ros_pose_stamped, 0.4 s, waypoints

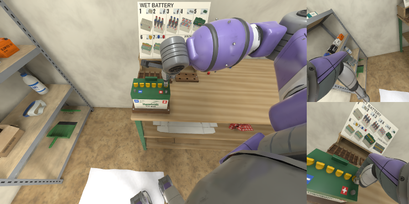R 421 -256 1023, 0 0 -100, 76 -64 0, 0, tips 15 39 124, 16 55 125, 6 45 62, -10 43 56. L 331 399 1094, 0 0 -100, -100 0 0, 96, tips 15 12 123, 21 -106 124, 4 -106 125, -13 -107 122. Base. Head -27 53. Camera 124 -33 1367, 53 -28 -80, -46 -89 0
right_pose: {position: {x: 0.4210, y: -0.2558, z: 1.0231}, orientation: {x: -0.907, y: -0.422, z: -0.003, w: 0.001}}
right_gripper: {position: 0.0000}
right_thumb: {thumb_x: 0.0151, thumb_y: 0.0390, thumb_z: 0.1237}
right_index: {index_x: 0.0163, index_y: 0.0549, index_z: 0.1250}
right_middle: {middle_x: 0.0062, middle_y: 0.0452, middle_z: 0.0623}
right_ring: {ring_x: -0.0104, ring_y: 0.0430, ring_z: 0.0556}
left_pose: {position: {x: 0.3311, y: 0.3986, z: 1.0940}, orientation: {x: -0.707, y: 0.707, z: -0.001, w: 0.000}}
left_gripper: {position: 0.0960}
left_thumb: {thumb_x: 0.0151, thumb_y: 0.0120, thumb_z: 0.1231}
left_index: {index_x: 0.0211, index_y: -0.1057, index_z: 0.1242}
left_middle: {middle_x: 0.0040, middle_y: -0.1062, middle_z: 0.1253}
left_ring: {ring_x: -0.0125, ring_y: -0.1069, ring_z: 0.1215}
base: {forward: 0.0000, left: 0.0000, turn_left: 0.000}
head: {pan: -0.480, tilt: 0.931}

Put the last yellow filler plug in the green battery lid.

right_pose: {position: {x: 0.4203, y: -0.2561, z: 1.0243}, orientation: {x: -0.892, y: -0.453, z: 0.001, w: -0.002}}
right_gripper: {position: 0.0001}
right_thumb: {thumb_x: 0.0173, thumb_y: 0.0501, thumb_z: 0.1197}
right_index: {index_x: 0.0180, index_y: 0.0444, index_z: 0.1212}
right_middle: {middle_x: 0.0062, middle_y: 0.0452, middle_z: 0.0622}
right_ring: {ring_x: -0.0104, ring_y: 0.0422, ring_z: 0.0560}
left_pose: {position: {x: 0.3306, y: 0.3981, z: 1.0944}, orientation: {x: -0.707, y: 0.707, z: -0.001, w: 0.000}}
head: {pan: -0.479, tilt: 0.930}
